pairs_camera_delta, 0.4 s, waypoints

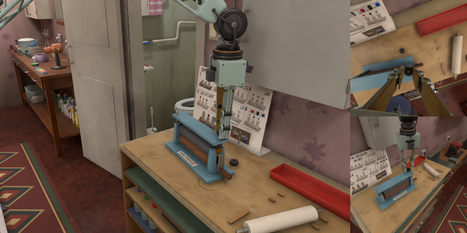R 157 43 952, 0 92 38, 15 38 -91, 30. Base. Camera 591, 0 -92 -38

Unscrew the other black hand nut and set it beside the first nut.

position x=+1 y=+0 z=+1 rotation rx=-0.1 ry=-34.8 rz=-14.6 grip=-30 | base forward=+0 left=+0 turn_left=+0.0
